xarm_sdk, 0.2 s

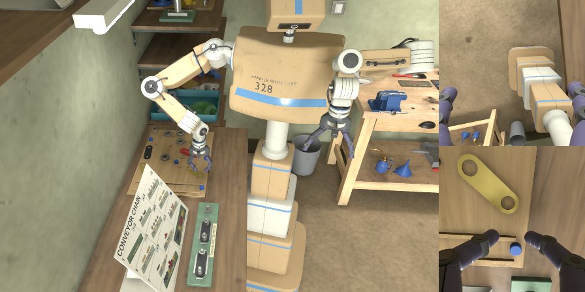R 186 -315 82, 0 0 -100, -23 97 0, 29, tips 0 -23 146, 0 23 147. L 356 201 444, 0 0 -100, 0 -100 0, 126, tips 0 75 146, 0 -74 147. Base. Camera 1287 99 1160, -75 -22 -63, -28 96 0
right.set_servo_cartesian([185.6, -314.7, 82.1, -180.0, 0.0, -167.0])
right.set_gripper_position(198)
right.move_thumb(0.0, -23.3, 146.1)
right.move_index(0.0, 22.7, 146.7)
left.set_servo_cartesian([356.3, 200.5, 443.9, 180.0, 0.1, 0.0])
left.set_gripper_position(850)
left.move_thumb(0.0, 74.6, 146.0)
left.move_index(0.0, -74.1, 146.5)
base.move(0.0, 0.0, 0.0)

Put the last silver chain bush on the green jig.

right.set_servo_cartesian([150.9, -356.4, 81.7, -180.0, 0.0, -167.5])
right.set_gripper_position(199)
right.move_thumb(0.0, -23.2, 146.1)
right.move_index(0.0, 22.8, 146.7)
left.set_servo_cartesian([356.3, 200.2, 443.9, 180.0, 0.1, 0.0])
base.move(-0.1, 0.0, 0.0)
